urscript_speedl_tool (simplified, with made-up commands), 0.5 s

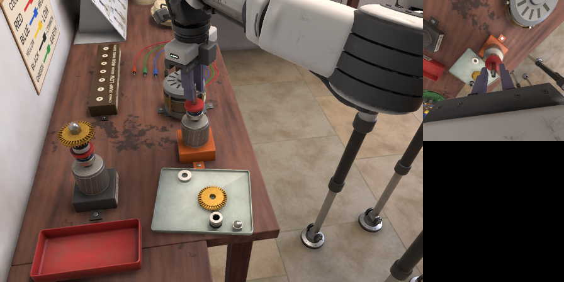R -33 427 592, 1 100 0, 52 0 86, 26. Camera 609, 1 70 72, 100 -1 0

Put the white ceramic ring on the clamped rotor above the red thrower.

speedl(in_tool([-0.017, -0.049, -0.089, 0.00, 0.01, -0.39]), a=5)
rq_move(168)
